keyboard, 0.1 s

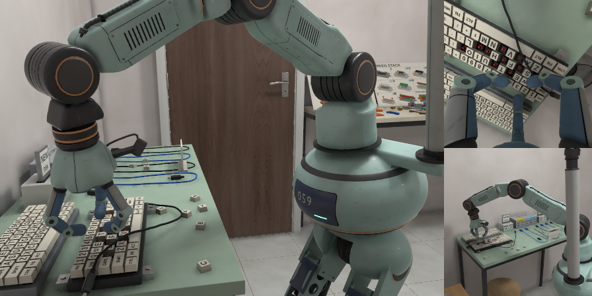R -205 258 551, 2 98 21, 9 21 -97, 33, tips 0 -25 133, 21 12 132, -21 12 133. Base. Camera 1173, -1 23 97, 100 2 0

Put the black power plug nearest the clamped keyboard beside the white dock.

> s1 i1 q10 l3
